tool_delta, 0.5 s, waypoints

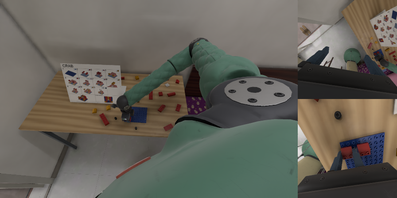R -139 807 398, 0 100 0, 7 0 100, 30. L -673 237 243, 0 100 0, 78 0 63, 110. Head -39 54. Camera 1551, 0 82 58, 100 -1 0

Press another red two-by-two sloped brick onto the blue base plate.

R500500490500500500510 L500500500500500500500 E500500
